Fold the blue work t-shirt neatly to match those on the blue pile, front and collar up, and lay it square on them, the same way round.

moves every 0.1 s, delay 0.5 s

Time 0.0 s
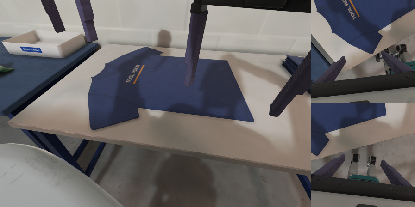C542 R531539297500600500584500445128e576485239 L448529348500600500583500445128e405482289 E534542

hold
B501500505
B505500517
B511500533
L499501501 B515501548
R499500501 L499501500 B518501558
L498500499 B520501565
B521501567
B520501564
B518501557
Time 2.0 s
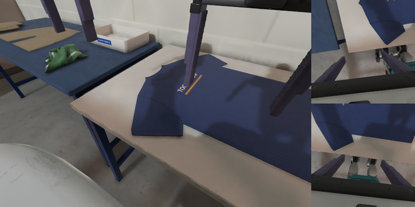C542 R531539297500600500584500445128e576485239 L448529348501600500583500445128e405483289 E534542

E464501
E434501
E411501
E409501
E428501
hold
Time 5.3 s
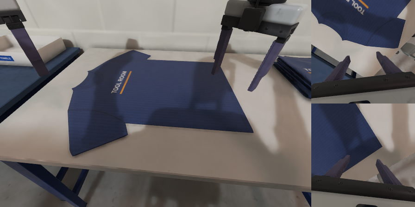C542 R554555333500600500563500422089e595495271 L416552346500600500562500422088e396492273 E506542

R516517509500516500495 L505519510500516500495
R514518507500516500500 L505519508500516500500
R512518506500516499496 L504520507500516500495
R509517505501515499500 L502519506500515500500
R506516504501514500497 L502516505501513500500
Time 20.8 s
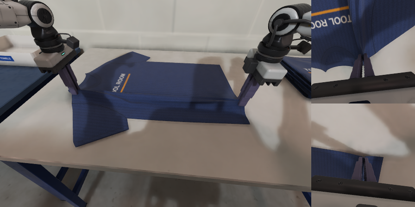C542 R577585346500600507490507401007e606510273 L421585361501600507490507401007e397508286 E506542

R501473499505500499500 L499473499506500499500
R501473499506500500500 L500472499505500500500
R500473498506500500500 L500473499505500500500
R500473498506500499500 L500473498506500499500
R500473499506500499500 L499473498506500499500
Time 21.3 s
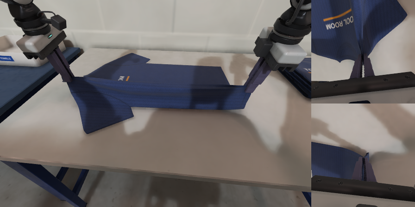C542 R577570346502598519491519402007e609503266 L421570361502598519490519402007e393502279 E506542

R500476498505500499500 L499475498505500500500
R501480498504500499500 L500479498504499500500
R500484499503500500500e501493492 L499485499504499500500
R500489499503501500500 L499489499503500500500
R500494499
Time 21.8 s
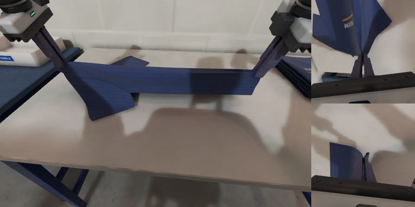C542 R577555345503596530491530405007e611498259 L421555361503595530490530405007e389498272 E506542

R500499500500500500500 L500499500
hold
L500500500
hold
hold
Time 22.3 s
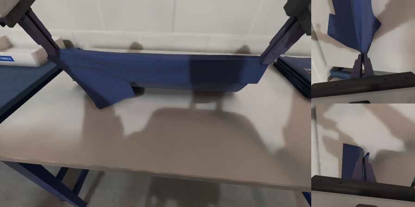C542 R577545344504593537491537408007e612495255 L420545360503593537491538408007e388496267 E506542

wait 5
R500496499501500500500 L500496500
R500492499 L500492499501500500500
R501488498502500499500 L500488498502500500500
R500485498503500499500 L499485498503500500500
R500481497504500500500 L499481497504500499500
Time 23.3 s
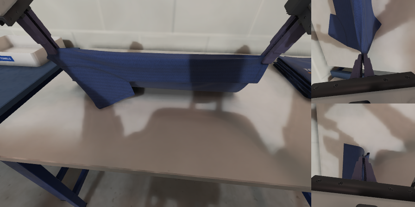C542 R577544344504593537491537408007e612495255 L420544360504593537491537408007e388496267 E506542

R500478497504500500500 L500478497504500499500
R500475496504500499500 L500475496504500500495
R500473496505500499500 L499472496505500500500
R499471495505500499500 L499471495505500500500
R499471495505500499500e497491490 L499472495505500500500
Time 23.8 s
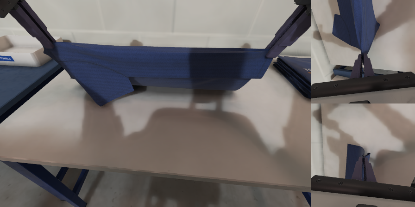C542 R577538343504591540491541409007e612493253 L420538359504591540491541409007e388495266 E506542

R500472495505500500500e497491489 L500472495505500500500
R500472495505500500500 L499471495506500499500
R500472494505500499500 L499472495506500499500
R499472494505500499500 L499473495505500500500
R499472494505500499500 L499473494505500500500
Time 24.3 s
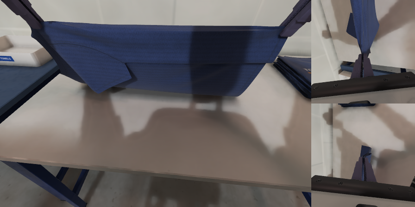C542 R577524341505587548492549413007e612490249 L420524357505587548491549413005e387492261 E506542

R500473494505501499500 L500472494505499500500
R499473494506500499500 L499472494506499499500
R500474494506500500500 L499473493506500499500
R500474493505500500500 L499474493505500500500
R500473493505500499500e498497498 L499474493505500500500
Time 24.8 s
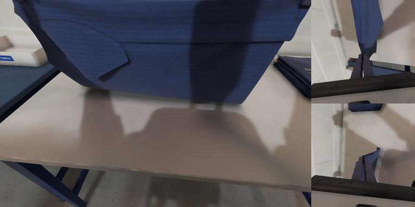C542 R577508338505582557492557418007e611486244 L420508354506582557491557418005e387489256 E506542

R500473493505500499500 L499473493505500500500
R499474493505500499500 L499473493506500499500
R499474492506501499500 L499474493506500499500
R499474492505501499500 L498475492505500500500
R500474492505500500500e498498500 L499474492505500500500
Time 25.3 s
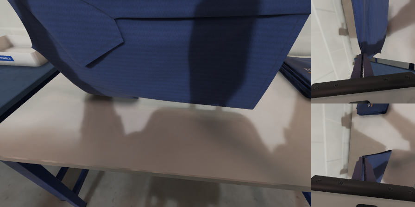C542 R576493334506576565493565424007e610483240 L419493350506576565492565424005e388486252 E506542

R500475492505500500500 L500475492506500500500
R500478493505500499500 L499477493505500500500
R498480493505500499500 L498479493504499499500
R500483494504500500500 L499483495504500499500
R501486495503500500500 L500486496504500500500
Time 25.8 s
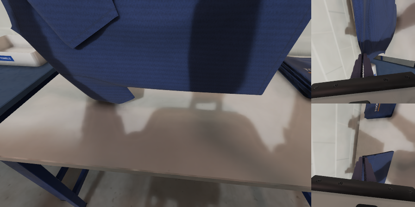C542 R576478330508569572493572431007e608481238 L419478345507569572493572431005e389483249 E506542

R500490497 L500489496
R499493498501500499500 L500492497502500500500
R500496499
R500498499501500500500
hold
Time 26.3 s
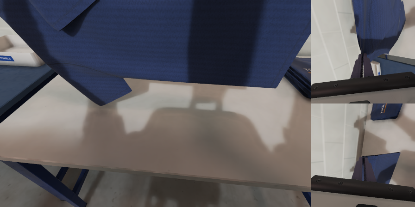C542 R576467326507563577494578437007e606479237 L419467342508563577494578437005e391481246 E506542

hold
hold
hold
hold
hold
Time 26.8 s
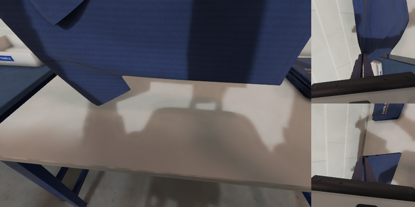C542 R575464325507562578494579439007e605478236 L419464341508561579494579439005e391480245 E506542

hold
hold
hold
hold
hold
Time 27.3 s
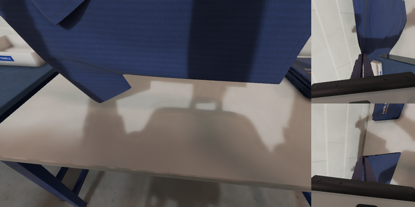C542 R575464325507562578494579439007e606478236 L419465341508561579494579439005e391480245 E506542

hold
hold
hold
hold
hold
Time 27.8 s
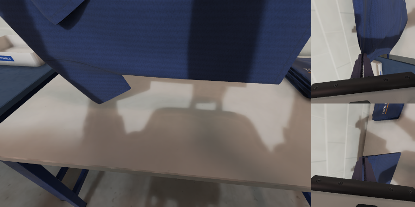C542 R575464325507562578494579439007e606478236 L419465341508561579494579439005e391480245 E506542

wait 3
R500503500 L500503500
R500507501 L500506501
R501511502 L499510501
R501514502e510510506 L499514502
R501517504 L500516504
R501519507 L501518507
R501520510 L501520510
R502520514 L501521514
R502520518499500500500 L502520518
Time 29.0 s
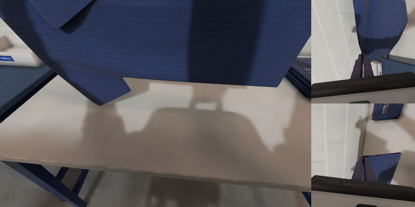C542 R575467326508561579494579439007e607480236 L419467341508561579494579439005e389482244 E506542

R502518519 L502519519499500500500
R502518519 L501518519
R503518519 L501517520
R503517519499500500500 L502517520
R502518519 L502518519500500500500
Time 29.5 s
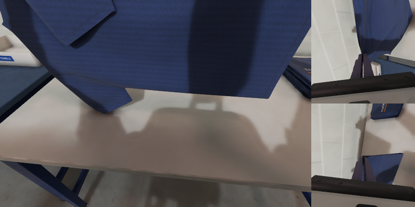C542 R576478331508561579494579439007e613486239 L419478346508561579494579439005e385487245 E506542

R502518520 L502518519
R502517520 L502517519500500500500
R502518519 L502517519
R502518519499500500500 L501518519499500501500
R503517519 L502518520
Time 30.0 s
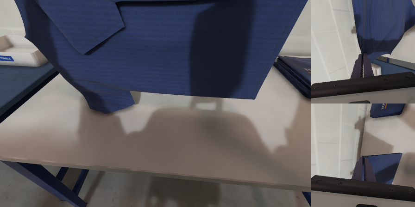C542 R577488341507563577494578438007e614489244 L420488357508562578494578438005e385488250 E506542

R503517519e498503507 L502517520
R502518519 L502517519
R501517519500500500500 L502517519
R502518519 L502518519500499500500
R503518519 L501518519499500500500
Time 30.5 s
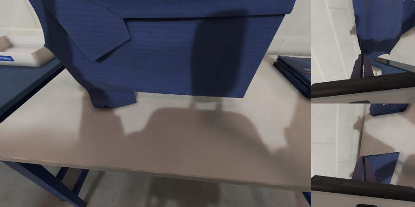C542 R578498352507564577494577437007e614493250 L421498368508564577493577437005e386490256 E506542

R503517519499500500500 L502517519
R502517520 L502517520
R502518519 L502518520500499500500
R503518519 L502517519
R503518519500501500500 L502517519500500500500
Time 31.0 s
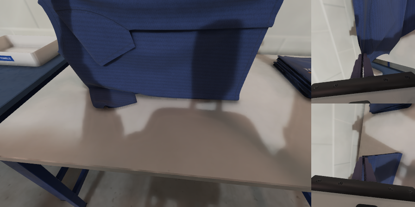C542 R579508363507564576494576436007e612495255 L422508379507564576494577436005e389491263 E506542

R501517519 L501518519
R502517520499500500500 L501518519500500500500
R503518519 L502517519
R502516517 L502516518
R502514516 L501514516500500500500
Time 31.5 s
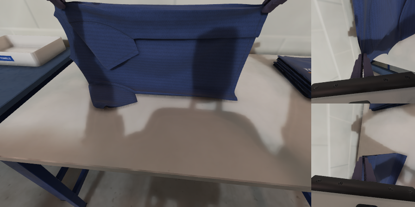C542 R580518374507565575494576435007e610499261 L423518390507565575494576435005e393493271 E506542

R501511513 L501511513
R501510511500500500500 L501510511
R501507508 L501507508
R501505506 L501505506
L500502503
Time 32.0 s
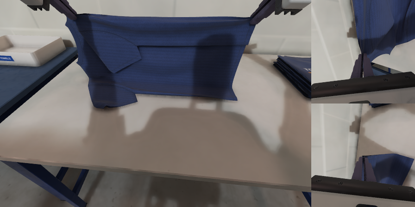C542 R581528385507567574494575434007e606503269 L424528400507566575493575434005e398497279 E506542

R500500500
hold
hold
hold
hold
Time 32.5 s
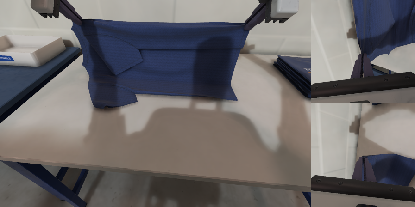C542 R582534391507567574493575434007e604506272 L425533406508566574493575434005e401500284 E506542

hold
R501499500
hold
hold
hold
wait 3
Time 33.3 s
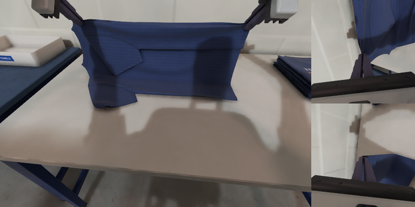C542 R582533391507567574493575434007e604506272 L425534406508566574493575434005e401500284 E506542

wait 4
R500502497 L500502498
R500504494 L499504494
R499506490e507497493 L498506490
R499508487 L499508488
R499511485 L498510485
R499513484 L499512483499500500500
R498513483 L498512483
R498512483 L498513483
R499513483499500500500 L498514483
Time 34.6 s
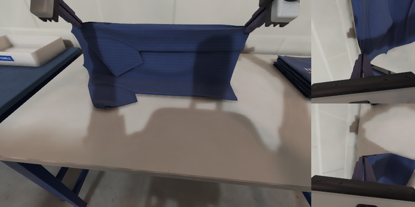C542 R581536387507566574494575434007e606505270 L425536403508566575493575434005e399500282 E506542

R499514483 L498513484
R499514484 L498514484
R498514485 L498514485
R498515485 L498514485
R499515485 L498514485
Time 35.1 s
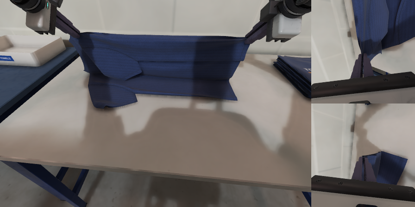C542 R581542378507566574493575434007e613507264 L424543394507567574493575434005e391500275 E506542

R499515484 L498515485
R499515484 L498515484
R499515485e507502491 L498514484
R498514485 L498514485
R498514484 L498515485
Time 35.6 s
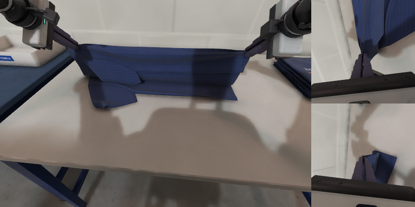C542 R580551370507567574494575434007e618509259 L423551385507567574493575434005e385501269 E506542

R499515485 L498515485
R499513486 L499513486
R499511488 L499511488
R499509491 L499508491e493510495
R499506494 L499506494
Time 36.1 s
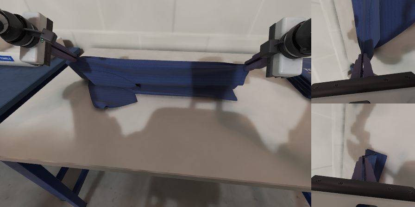C542 R579559361507567574494575434007e623512254 L422559376508567574493575434005e379505263 E506542

R500503497 L499504497
hold
hold
hold
R500500500
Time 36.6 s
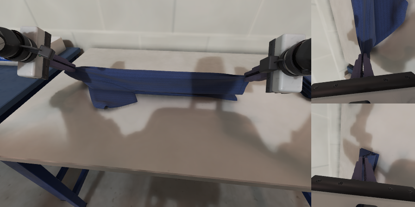C542 R578565354507567574494575434007e626515251 L422565370507567574493574434005e374510259 E506542

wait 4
R500500499
R500503496 L499503497
R500507493 L499507493
R499512489 L499511488
R499515485 L498514485
R499516483 L498517483
R498516483 L498517483
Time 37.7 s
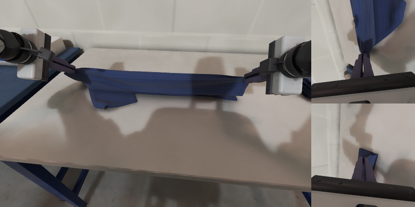C542 R578566354507567574494574433007e626515251 L421566369507567574493574433005e374511258 E506542

R498517484 L498516484
R498517484 L498516484
R499517483e504505493 L498517484
R499516483 L498517483
R498515483 L497516482
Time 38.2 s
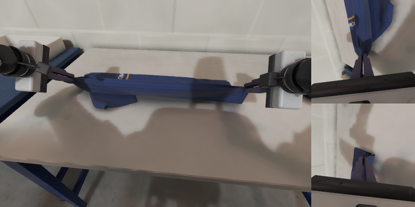C542 R578572347507567574494574434007e629519248 L421573363508567574493574434005e370517254 E506542

R498514481 L497514482
R498512480 L498512481
R498510480 L498510480
R499507484 L498506483
R499504488 L498503488
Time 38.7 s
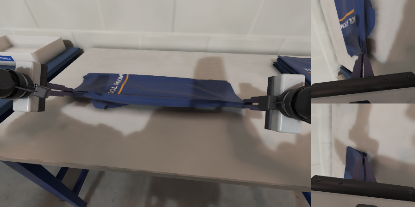C542 R577582338507567574493575434007e631523244 L420582353507567574493574434005e366528247 E506542

L499502494
hold
R500500500
hold
hold
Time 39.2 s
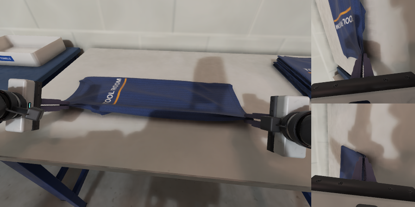C542 R576588328507567574494575434007e634528239 L419588343508567574493575434005e363547237 E506542

hold
R500499500
R501497502 L500497502
R501493504 L500493504
R501490507 L501489507
R501487509 L501486509
R501482512e498489503 L501483512
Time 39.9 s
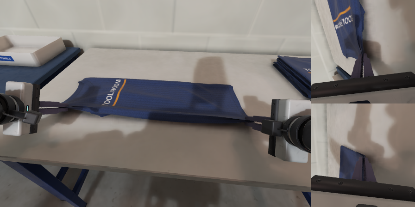C542 R576588326507567574493574433007e634528238 L419588342507567574493574433005e364549236 E506542

R501479513e496487504 L501479514
R502478515 L502477515
R502476516 L502476515
R502475516 L501476516
R502476516 L501476517
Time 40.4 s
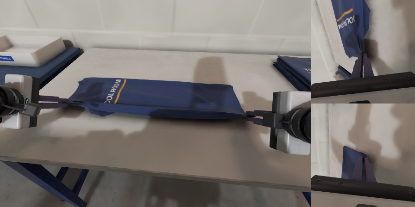C542 R576584329507567574493574433007e634526239 L419584344507567574493574433005e363543239 E506542

R502477517 L502476517
R502478519501500500500 L502478518501500500500e508480511
R502478519 L502478519502500500500
R502478519501500500500 L501478520
R502478519502500500500e493488507 L501478519
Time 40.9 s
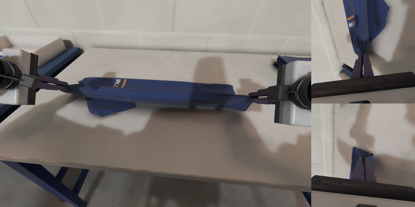C542 R577571337507567574493574433007e631520242 L420571353507567574493574433005e365526246 E506542

R503478519 L502478519501500500500
R503478519 L502478519502500500500
R502479519501500499500 L502479519
R502479520 L502479520502500500500
R503479520502500500500 L501479520
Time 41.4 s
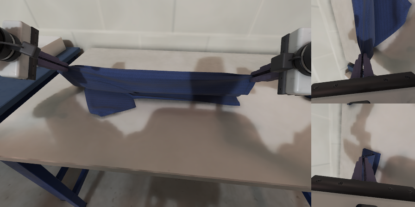C542 R578558347507567574493575434007e628515246 L421559363507566575493575434005e371513253 E506542

R503481522 L501481521502500500500
R503484523502500500500 L502483523
R502485524 L502485525502499500500
R503484524502500499500 L503484525503499500500
R503485525503500499500 L502485525
